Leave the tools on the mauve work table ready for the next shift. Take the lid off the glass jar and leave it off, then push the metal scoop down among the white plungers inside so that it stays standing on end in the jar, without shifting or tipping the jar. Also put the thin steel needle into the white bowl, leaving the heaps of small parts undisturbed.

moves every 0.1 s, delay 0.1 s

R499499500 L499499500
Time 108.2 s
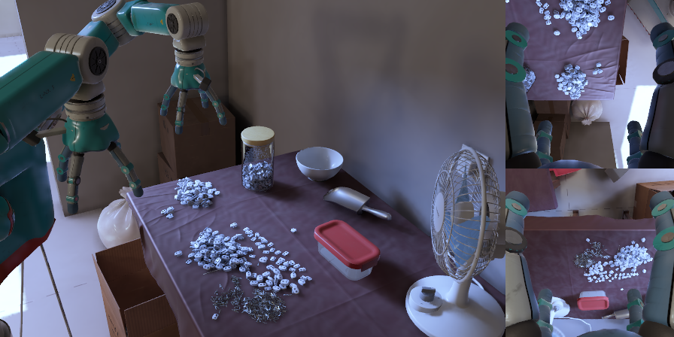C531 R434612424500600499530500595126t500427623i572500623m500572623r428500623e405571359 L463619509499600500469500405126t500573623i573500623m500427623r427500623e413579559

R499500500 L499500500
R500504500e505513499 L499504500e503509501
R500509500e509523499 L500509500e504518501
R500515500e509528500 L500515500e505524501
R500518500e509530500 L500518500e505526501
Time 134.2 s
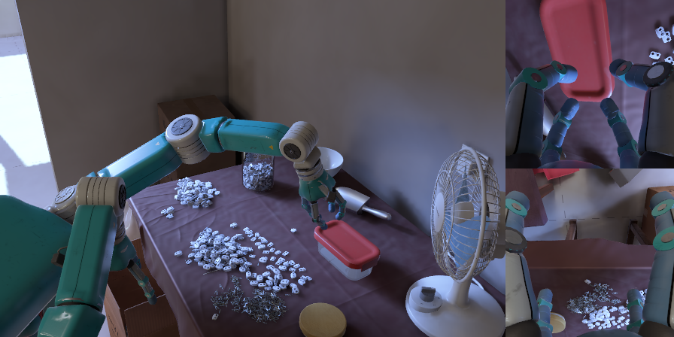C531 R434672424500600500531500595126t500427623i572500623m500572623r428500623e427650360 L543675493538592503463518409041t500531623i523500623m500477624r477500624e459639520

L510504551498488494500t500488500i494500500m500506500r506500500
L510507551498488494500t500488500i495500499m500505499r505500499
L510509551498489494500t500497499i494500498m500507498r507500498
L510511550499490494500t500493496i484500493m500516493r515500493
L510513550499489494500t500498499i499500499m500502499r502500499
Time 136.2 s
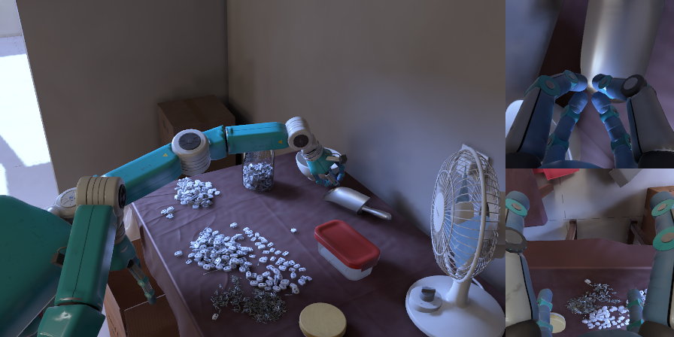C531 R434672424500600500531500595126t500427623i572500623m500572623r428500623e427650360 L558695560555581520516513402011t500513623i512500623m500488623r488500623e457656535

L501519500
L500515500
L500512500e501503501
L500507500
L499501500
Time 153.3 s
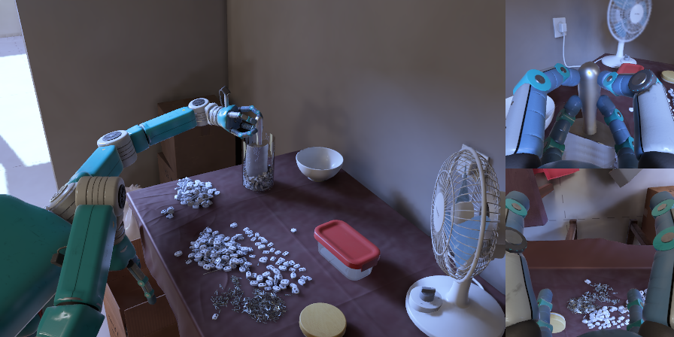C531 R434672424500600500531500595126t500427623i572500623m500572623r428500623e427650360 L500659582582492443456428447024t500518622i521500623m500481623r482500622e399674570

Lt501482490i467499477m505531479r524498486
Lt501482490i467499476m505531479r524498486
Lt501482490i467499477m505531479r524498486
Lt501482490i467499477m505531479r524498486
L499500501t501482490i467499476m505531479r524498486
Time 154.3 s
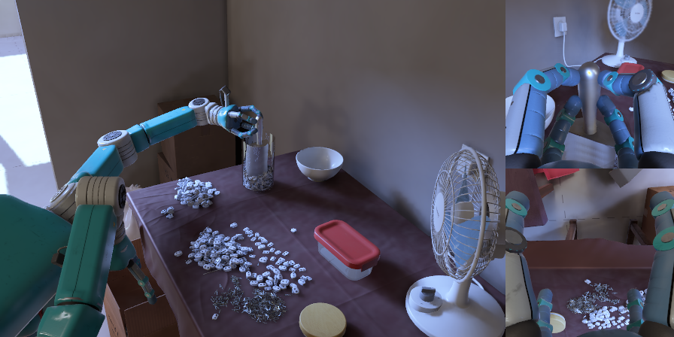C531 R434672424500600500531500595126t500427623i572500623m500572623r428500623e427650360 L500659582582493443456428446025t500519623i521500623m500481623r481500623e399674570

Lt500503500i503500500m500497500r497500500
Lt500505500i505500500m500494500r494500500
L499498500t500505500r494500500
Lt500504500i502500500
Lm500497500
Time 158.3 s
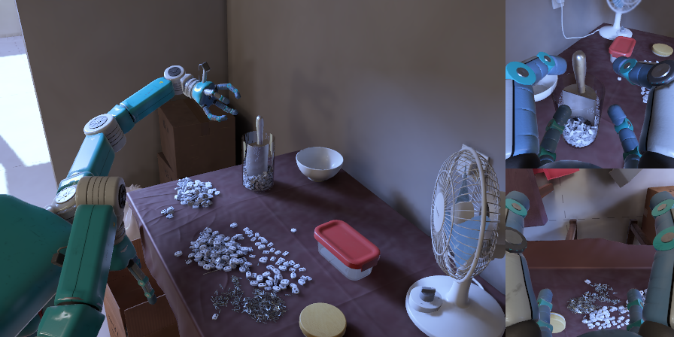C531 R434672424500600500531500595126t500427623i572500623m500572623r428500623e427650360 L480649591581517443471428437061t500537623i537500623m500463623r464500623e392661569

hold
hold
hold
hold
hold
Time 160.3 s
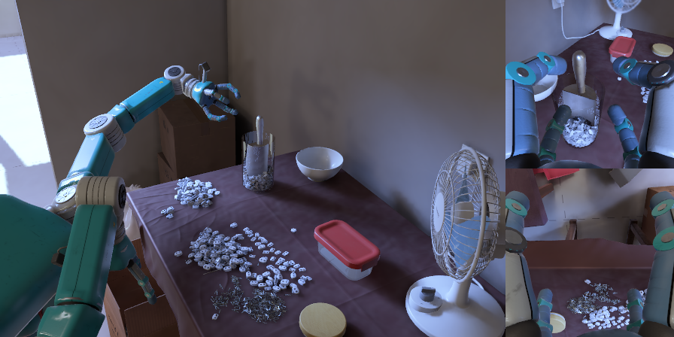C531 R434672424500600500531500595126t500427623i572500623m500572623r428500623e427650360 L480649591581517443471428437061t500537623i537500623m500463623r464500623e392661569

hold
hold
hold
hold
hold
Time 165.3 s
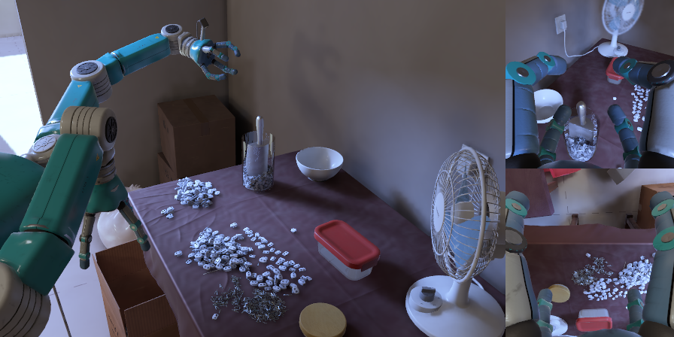C531 R434640424500600500530500595126t500427623i572500623m500572623r428500623e418618361 L480617591581517443471428436061t500537623i537500623m500463623r464500623e388623571

hold
hold
hold
hold
hold
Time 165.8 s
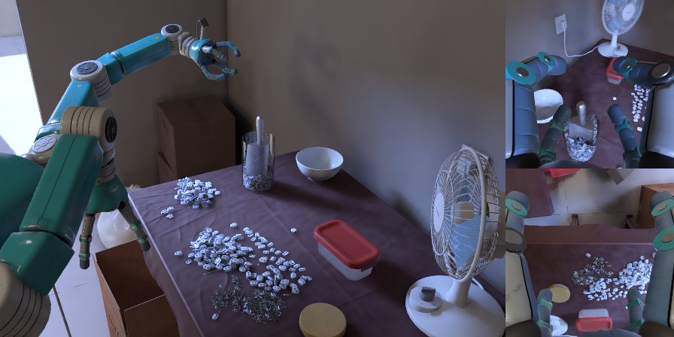C531 R434640424500600500530500595126t500427623i572500623m500572623r428500623e418618361 L480617591581517443471429436061t500537623i537500623m500463623r464500623e388623571

hold
hold
hold
hold
hold
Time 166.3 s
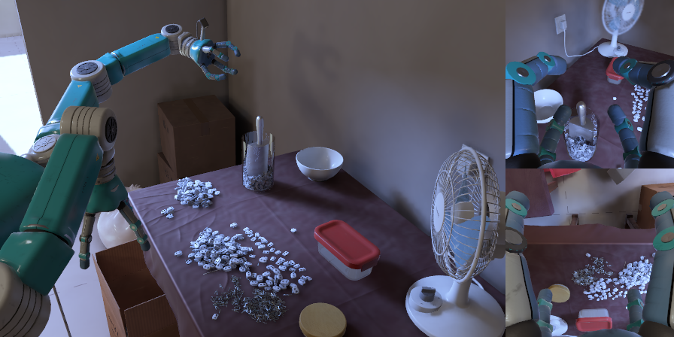C531 R434640424500600500530500595126t500427623i572500623m500572623r428500623e418618361 L480617591581517443471428436061t500537623i537500623m500463623r464500623e388623571

hold
hold
hold
hold
hold
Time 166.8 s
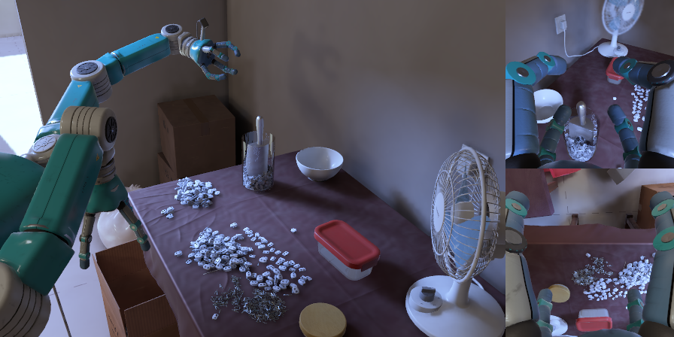C531 R434640424500600500530500595126t500427623i572500623m500572623r428500623e418618361 L480617591581517443471429436061t500537623i537500623m500463623r464500623e388623571

hold
hold
hold
Lt500501501i502500501m500499501r497500501
Lt500509503i516500502m500491503r488500502
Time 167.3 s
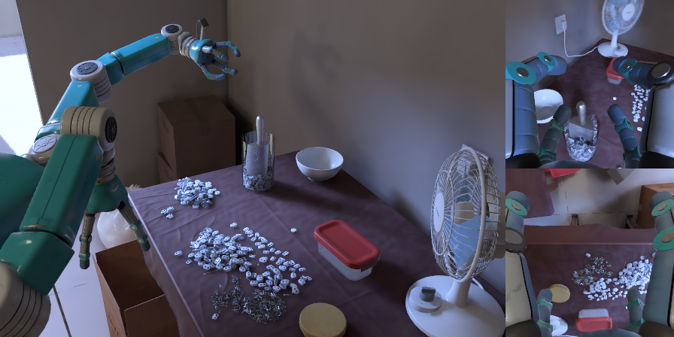C531 R434640424500600500530500595126t500427623i572500623m500572623r428500623e418618361 L480617591581517443471429436061t500537623i537500623m500463623r464500623e388623571

Lt500520503i532500500m500479503r464500499
Lt500529500i544500492m500471500r451500490
Lt500525498i538500488m500474498r459500487
Lt500516497i524500489m500484497
Li515500490r489500492
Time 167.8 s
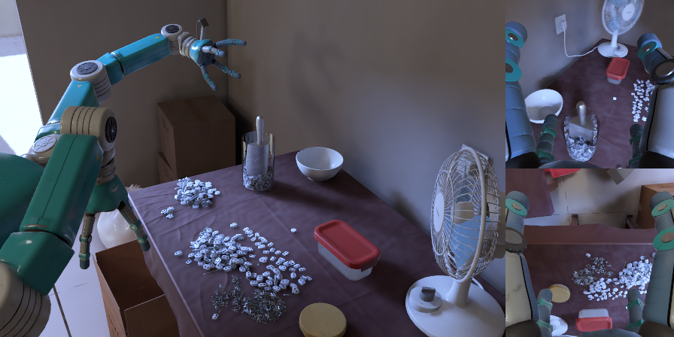C531 R434640424500600500530500595126t500427623i572500623m500572623r428500623e418618361 L480617591581517443471428436118t500566625i580500620m500435625r417500618e388623571

Li510500493r492500494
hold
hold
hold
hold
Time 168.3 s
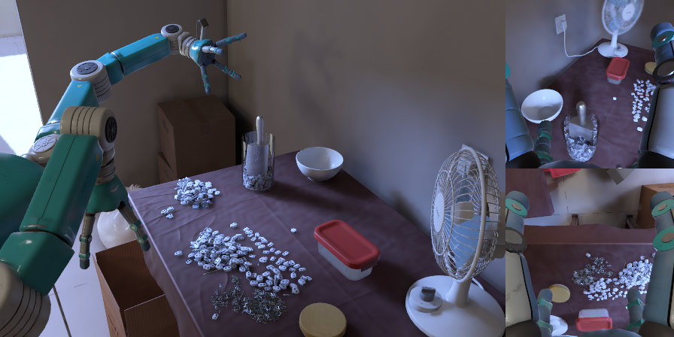C531 R434640424500600500530500595126t500427623i572500623m500572623r428500623e418618361 L480617591581517443471428436126t500573623i596500609m500428623r404500608e388623571

hold
hold
L501509488501502505500t500494500m500506500
L504520474503503511500t500488500m500512500
L505527467504504514500t500488500m500511500
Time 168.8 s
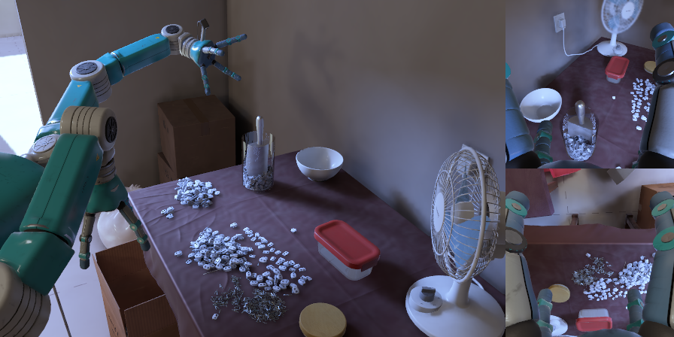C531 R434640424500600500530500595126t500427623i572500623m500572623r428500623e418618361 L480618590580518443471428436126t500573623i596500609m500428623r403500608e387623571

L505530464504504516500t500490499m500510499
L506531462504504517500t500493500m500511500
L506531461504505517500t500495500m500511500
L506531462504505517500t500495500m500512500
L506532462504504517500t500494500m500511498
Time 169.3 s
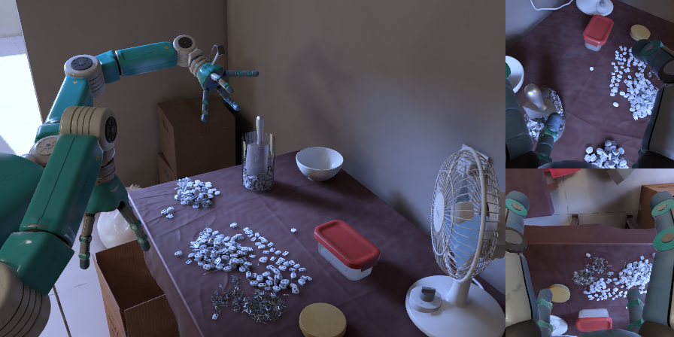C531 R434640424500600500530500595126t500427623i572500623m500572623r428500623e418618361 L484637569564547439489427432094t500555623i596500609m500448623r403500608e384618570

L506531462504504516500t500493500m500512495
L506531462504505516500t500492500m500512491
L506531461505505517500t500492499m500513490
L505531461505504516500t500492497m500511493
L503529459506502515500t500491493m500510496
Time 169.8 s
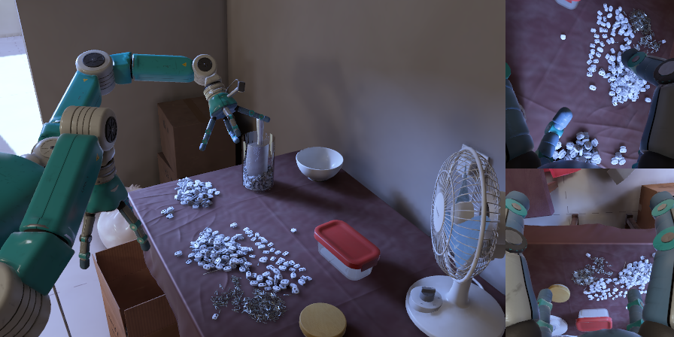C531 R434640424500600499530500595126t500427623i572500623m500572623r428500623e418618361 L487655548540569440506432427064t500545623i596500609m500467615r403500608e394615568

L501528458507501514500t500489491m500509499
L499526457509499512500t500489491m500513499
L496524455510498510500t500491495m500511500
L493522454511497508500t500493498m500505500
L491520454513495506500t500494499m500504500
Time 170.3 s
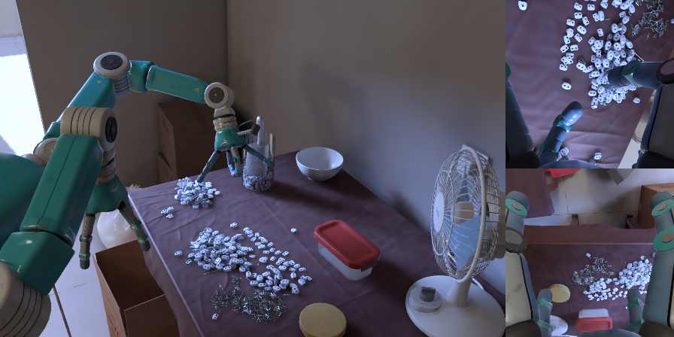C531 R434640424500600500530500595126t500427623i572500623m500572623r428500623e418618361 L486672524521585451521448417032t500528612i596500609m500483611r403500608e406616566

L488517452514493504500t500495500
L486515452515492503500t500493500
L485514454516492502500t500494500
L485513456516492501500t500495500e542512481
L485511456516492500500t500495500
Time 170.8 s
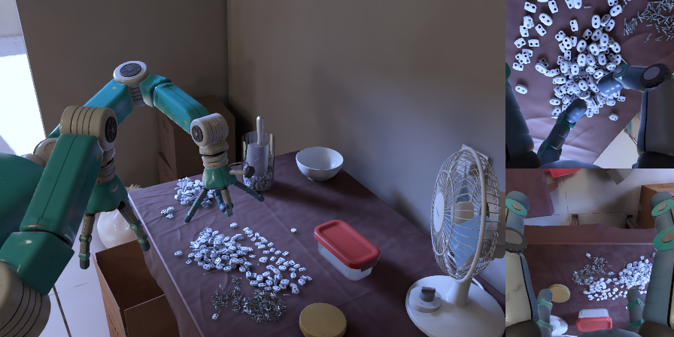C531 R434640424500600499530500595126t500427623i572500623m500572623r428500623e418618361 L480682499517596479534474410018t500519612i596500609m500487611r403500608e421621562

L485512457516492499500t500500499m500501499
L482521463513492500500t500498498i499500501m500505497r501500501
L480528472510494500500t500497500i500500499m500501500r501500500
L483528486506496500500t500497499i499500500m500503498r501500501
L487525497t500495497i496500503m500506496r504500503
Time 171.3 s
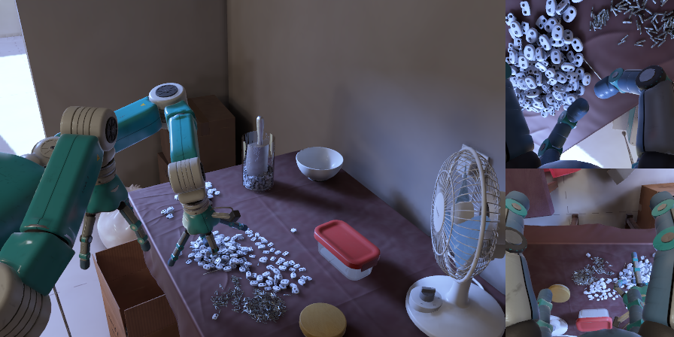C531 R434640424500600500530500595126t500427623i572500623m500572623r428500623e418618361 L471693479519598507546498411011t500514610i596500609m500489610r404500609e445630545

L492514502t500500501i501500499m500498501r499500499
L496504501i501500499
L499499500
Lr499500499
hold
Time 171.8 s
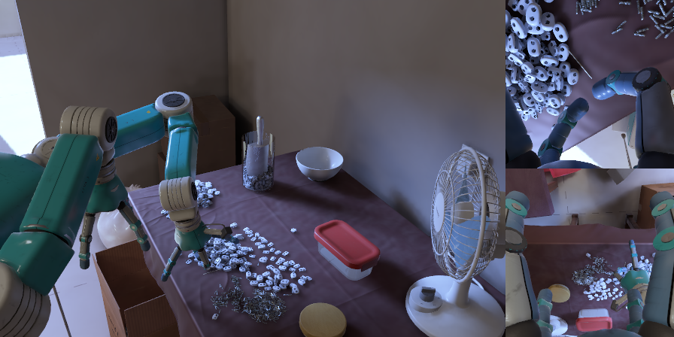C531 R434640424500600500530500595126t500427623i572500623m500572623r428500623e418618361 L467700478518598509547500412011t500513611i595500609m500488611r404500609e447634543

hold
Li500500501
hold
Li501500500
hold
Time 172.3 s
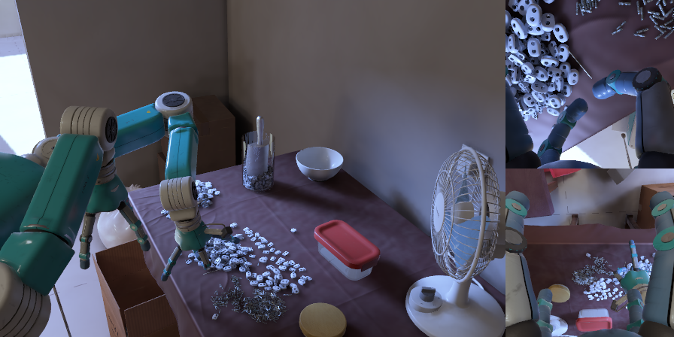C531 R434640424500600500530500595126t500427623i572500623m500572623r428500623e418618361 L467700478518598509547500412012t500513611i596500609m500488611r404500608e447633543

hold
hold
hold
hold
hold
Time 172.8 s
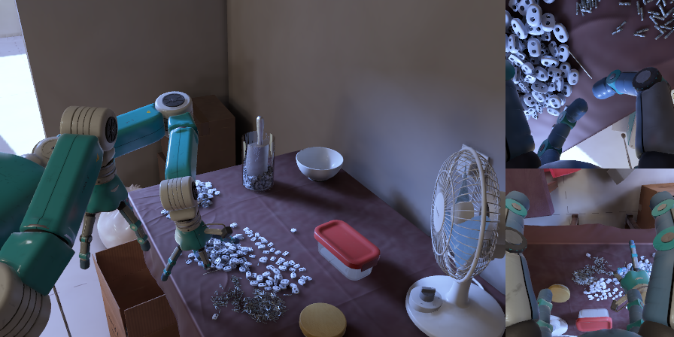C531 R434640424500600500530500595126t500427623i572500623m500572623r428500623e418618361 L468700478518598509547500412012t500513612i595500609m500488611r404500608e447633543

hold
hold
hold
hold
hold
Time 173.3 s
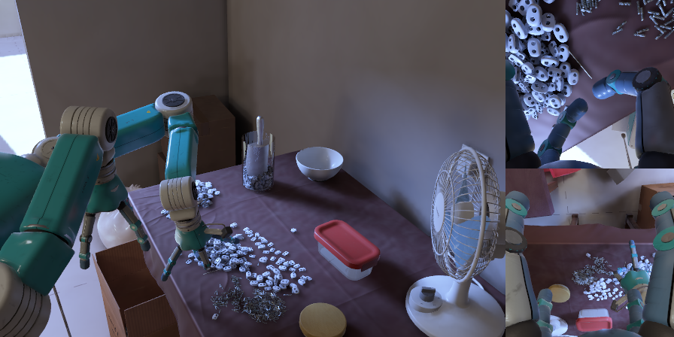C531 R434640424500600500530500595126t500427623i572500623m500572623r428500623e418618361 L468700478518598509547500412012t500513612i595500609m500488611r404500608e447633543

hold
hold
hold
hold
hold
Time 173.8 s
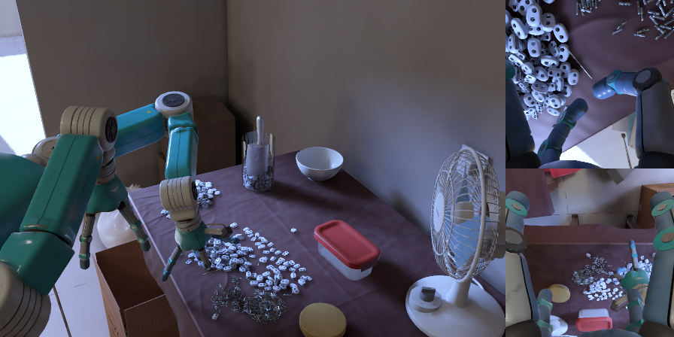C531 R434640424500600500530500595126t500427623i572500623m500572623r428500623e418618361 L468700478518598509547500412012t500513612i595500609m500488611r404500608e447633543

hold
hold
hold
hold
hold
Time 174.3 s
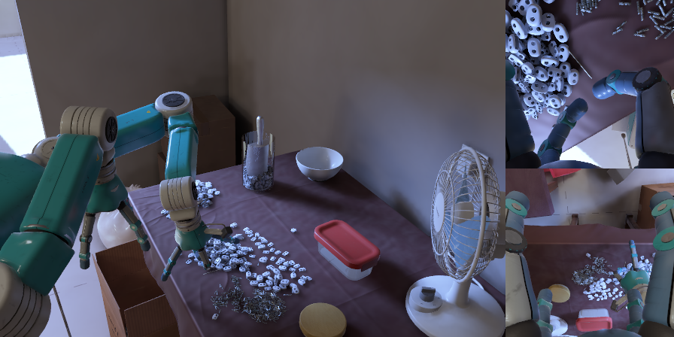C531 R434640424500600500530500595126t500427623i572500623m500572623r428500623e418618361 L467700478518598509547500412012t500513612i595500609m500488611r404500608e447633543

hold
hold
hold
hold
hold
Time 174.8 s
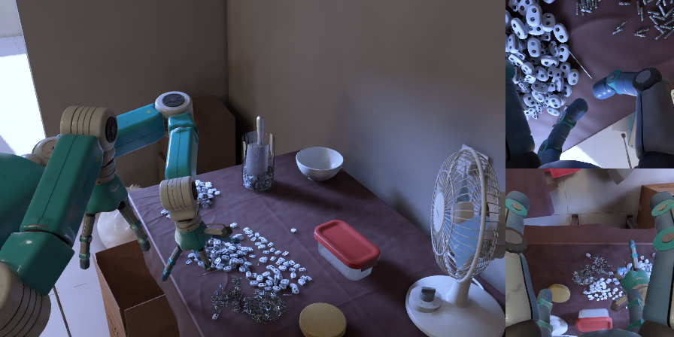C531 R434640424500600500530500595126t500427623i572500623m500572623r428500623e418618361 L467700478518598509547500412012t500513612i595500609m500488611r404500608e447633543

hold
hold
hold
hold
hold
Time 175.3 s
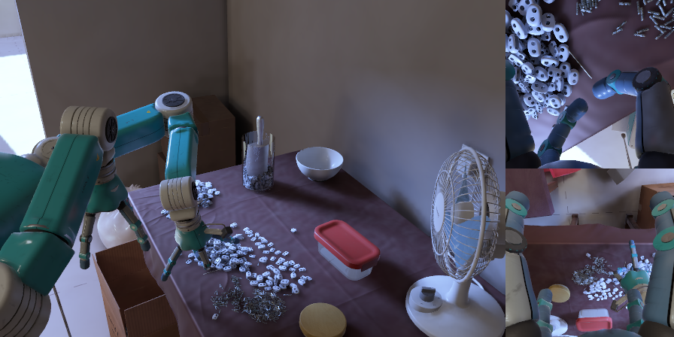C531 R434640424500600500530500595126t500427623i572500623m500572623r428500623e418618361 L467700478518598509547500412012t500513612i595500609m500488611r404500608e447633543

hold
hold
hold
hold
hold
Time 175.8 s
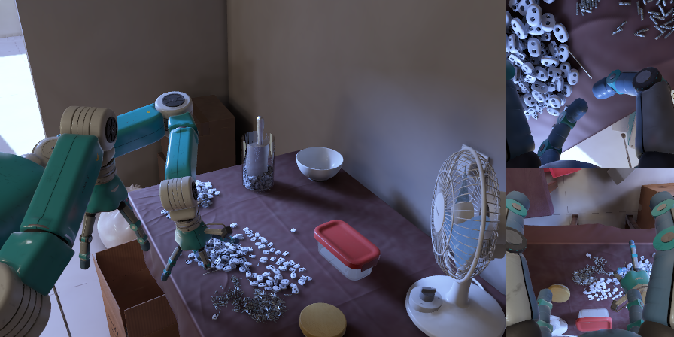C531 R434640424500600500530500595126t500427623i572500623m500572623r428500623e418618361 L467700478518598509547500412012t500513612i595500609m500488611r404500608e447633543

hold
hold
hold
L501508501501500500500
L503517502501500499500
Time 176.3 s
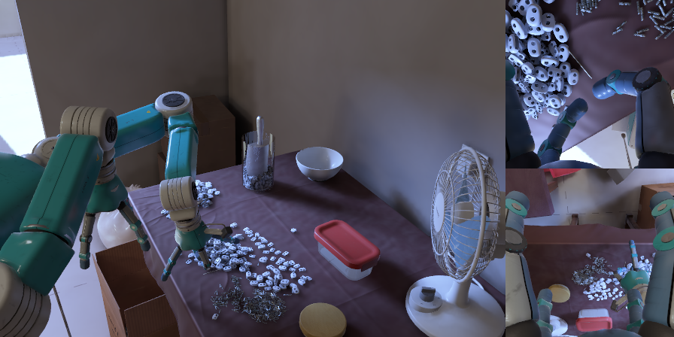C531 R434640424500600500530500595126t500427623i572500623m500572623r428500623e418618361 L467700478518598509547500412012t500513612i595500609m500488611r404500608e447633543

L502518501
L500513500
L499507500
hold
hold
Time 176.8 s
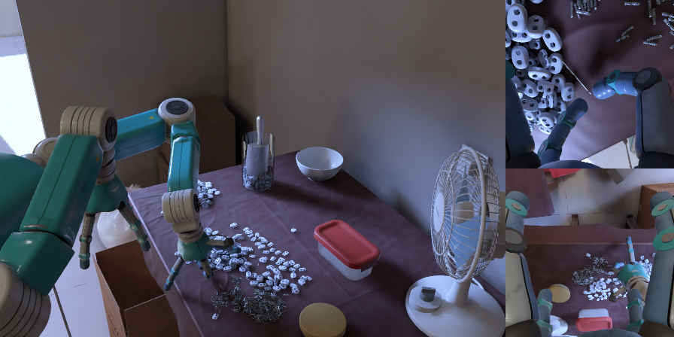C531 R434640424500600500530500595126t500427623i572500623m500572623r428500623e418618361 L468708478519598510547500412012t500513612i595500609m500488611r404500608e448638542

hold
hold
hold
hold
hold
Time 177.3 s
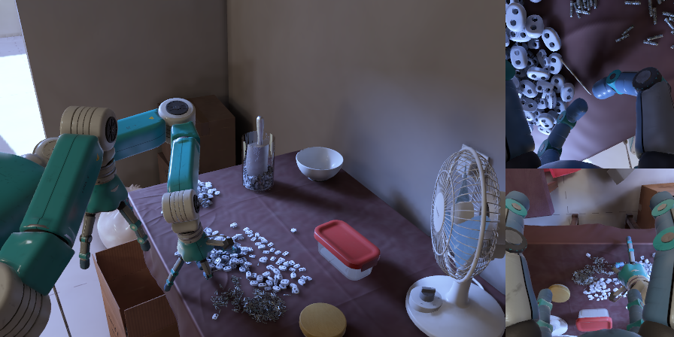C531 R434640424500600500530500595126t500427623i572500623m500572623r428500623e418618361 L468708478519598510547500412012t500513612i595500609m500488611r404500608e448638542

hold
hold
hold
hold
hold
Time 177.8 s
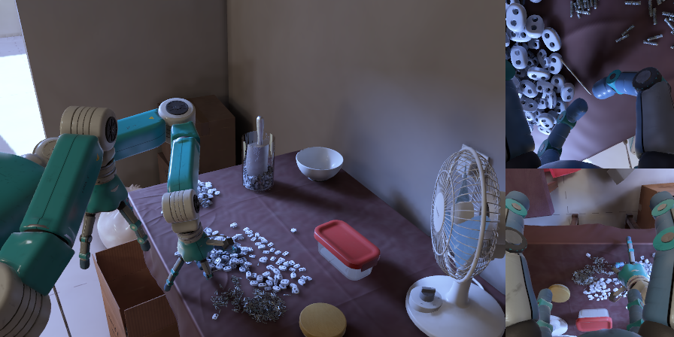C531 R434640424500600500530500595126t500427623i572500623m500572623r428500623e418618361 L468708478519598510547500412012t500513612i595500609m500488611r404500608e448638542

hold
hold
hold
hold
hold
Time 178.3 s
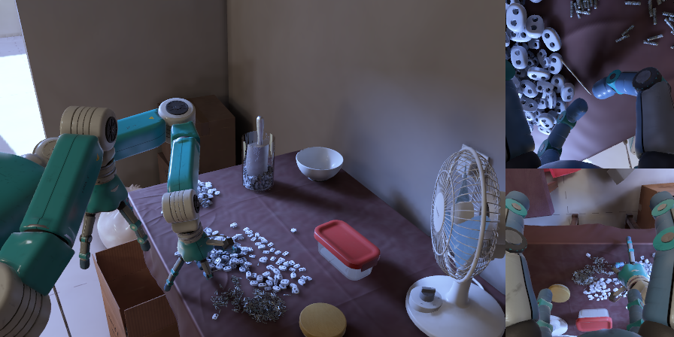C531 R434640424500600500530500595126t500427623i572500623m500572623r428500623e418618361 L468708478519598510547500412012t500513612i595500609m500488611r404500608e448638542

hold
hold
hold
hold
hold
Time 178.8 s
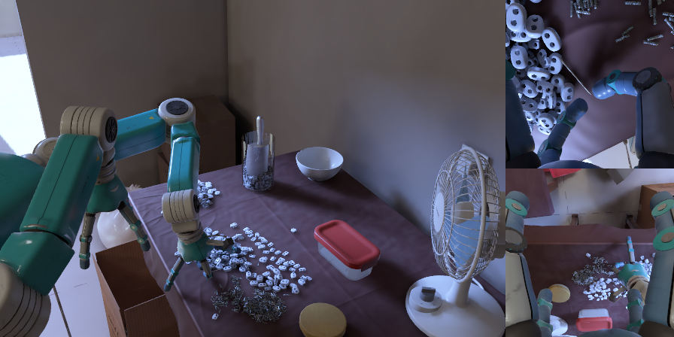C531 R434640424500600500530500595126t500427623i572500623m500572623r428500623e418618361 L468708478519598510547500412012t500513612i595500609m500488611r404500608e448638542

hold
hold
hold
hold
hold
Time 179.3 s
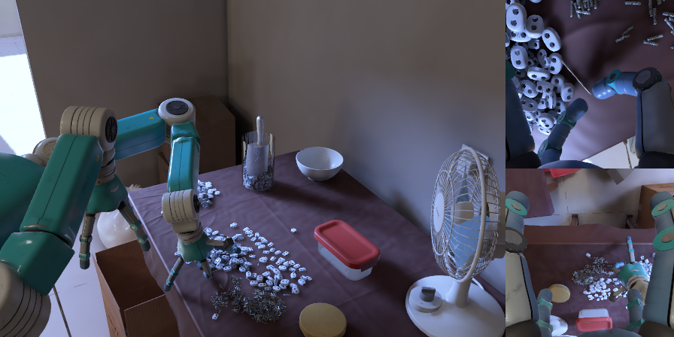C531 R434640424500600500530500595126t500427623i572500623m500572623r428500623e418618361 L468708478519598510547500412012t500513612i595500609m500488611r404500608e448638542

hold
hold
hold
hold
hold
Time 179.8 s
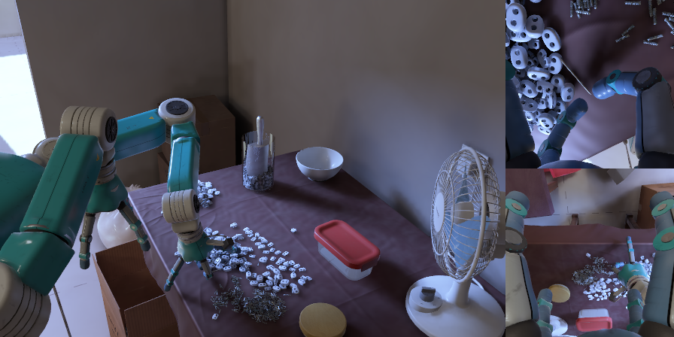C531 R434640424500600500530500595126t500427623i572500623m500572623r428500623e418618361 L468708478519598510547500412012t500513612i595500609m500488611r404500608e448638542

hold
hold
hold
hold
hold
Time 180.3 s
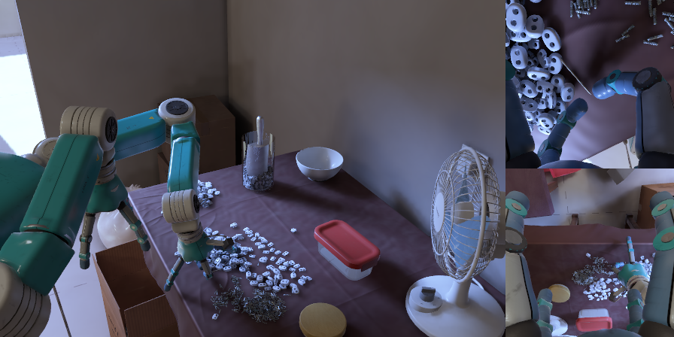C531 R434640424500600500530500595126t500427623i572500623m500572623r428500623e418618361 L468708478519598510547500412012t500513612i595500609m500488611r404500608e448638542

hold
hold
hold
hold
hold
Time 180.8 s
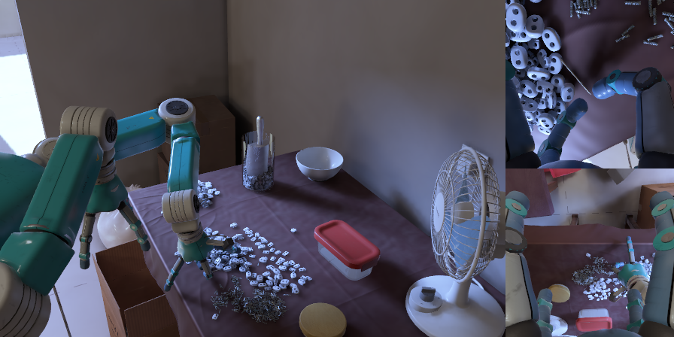C531 R434640424500600500530500595126t500427623i572500623m500572623r428500623e418618361 L468708478519598510547500412012t500513612i595500609m500488611r404500608e448638542

hold
hold
hold
L499500501
L499502501
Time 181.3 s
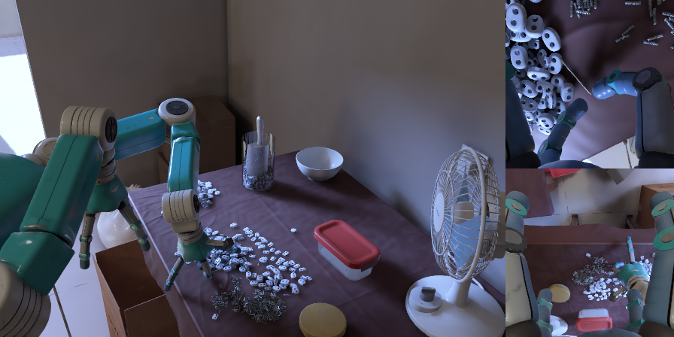C531 R434640424500600500530500595126t500427623i572500623m500572623r428500623e418618361 L468708478519598510547500412012t500513612i595500609m500488611r404500608e448638542

L499503501
hold
L500500500
L500500500
L499501500
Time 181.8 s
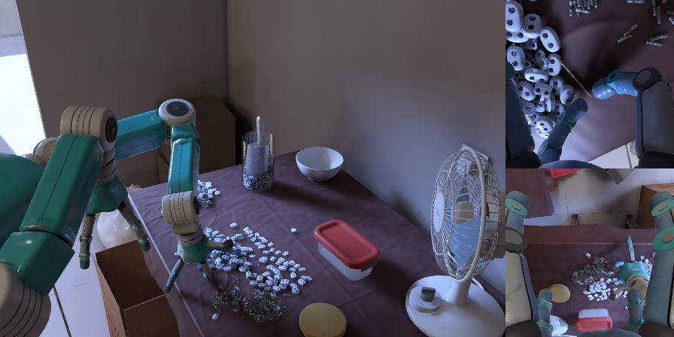C531 R434640424500600500530500595126t500427623i572500623m500572623r428500623e418618361 L468710479519598510547500412012t500513612i595500609m500488611r404500608e448639542

hold
L499500501
L499501501
hold
hold
